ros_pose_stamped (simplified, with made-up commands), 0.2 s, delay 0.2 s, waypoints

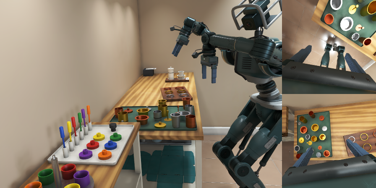R 478 -186 360, 47 -7 -88, -17 -99 0, 110. L 392 143 251, 0 0 -100, 0 -100 0, 110. Base. Camera 922 1371 536, -13 -96 -26, -99 15 -7
right_pose: {position: {x: 0.4783, y: -0.1861, z: 0.3605}, orientation: {x: 0.966, y: -0.081, z: 0.245, w: 0.018}}
right_gripper: {position: 0.1100}
left_pose: {position: {x: 0.3915, y: 0.1434, z: 0.2515}, orientation: {x: 1.000, y: 0.000, z: 0.000, w: 0.001}}
left_gripper: {position: 0.1100}
base: {forward: 0.0000, left: 0.0000, turn_left: 0.000}

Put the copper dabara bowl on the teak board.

right_pose: {position: {x: 0.4782, y: -0.1866, z: 0.3608}, orientation: {x: 0.966, y: -0.083, z: 0.243, w: 0.018}}
left_pose: {position: {x: 0.3913, y: 0.1430, z: 0.2517}, orientation: {x: 1.000, y: 0.000, z: 0.000, w: 0.000}}
base: {forward: 0.0403, left: 0.0417, turn_left: 0.221}
